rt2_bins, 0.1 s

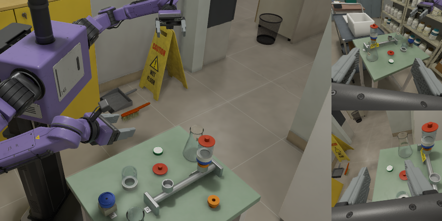R 432 -238 287, 38 81 -45, 88 -47 -11, 63. L 431 310 340, 33 -91 -24, -94 -33 -5, 94. Base. Camera 744 -953 955, -19 76 -62, 96 28 4

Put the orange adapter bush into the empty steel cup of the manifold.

0 143 129 117 122 133 115 84 128 128 128 128 128 128 0 128 128 128
